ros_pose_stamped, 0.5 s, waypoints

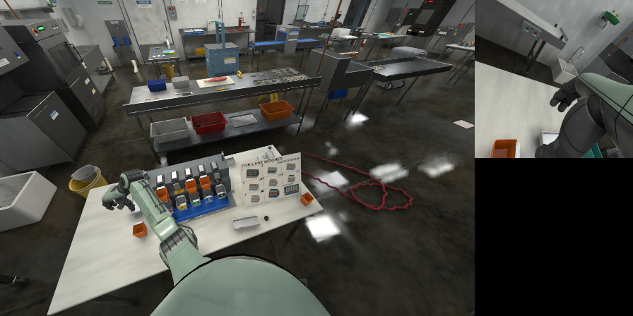R 475 593 253, -3 10 -100, 6 99 9, 78, tips 19 7 149, 31 105 150, 8 105 150, -13 48 80. Base. Head 3 45. Camera 111 4 991, 71 3 -71, 5 -100 0
pose: {position: {x: 0.4747, y: 0.5932, z: 0.2528}, orientation: {x: -0.031, y: -0.998, z: -0.048, w: 0.014}}
gripper: {position: 0.0780}
thumb: {thumb_x: 0.0191, thumb_y: 0.0075, thumb_z: 0.1486}
index: {index_x: 0.0310, index_y: 0.1046, index_z: 0.1502}
middle: {middle_x: 0.0081, middle_y: 0.1046, middle_z: 0.1499}
ring: {ring_x: -0.0133, ring_y: 0.0482, ring_z: 0.0796}
base: {forward: 0.0000, left: 0.0000, turn_left: 0.000}
head: {pan: 0.048, tilt: 0.786}

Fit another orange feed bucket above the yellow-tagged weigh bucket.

pose: {position: {x: 0.4691, y: 0.5902, z: 0.1413}, orientation: {x: 0.011, y: -0.999, z: -0.046, w: 0.015}}
gripper: {position: 0.0783}
thumb: {thumb_x: 0.0193, thumb_y: 0.0072, thumb_z: 0.1486}
index: {index_x: 0.0310, index_y: 0.1047, index_z: 0.1502}
ring: {ring_x: -0.0133, ring_y: 0.0482, ring_z: 0.0797}
base: {forward: -0.0002, left: 0.0000, turn_left: 0.000}
head: {pan: 0.046, tilt: 0.787}
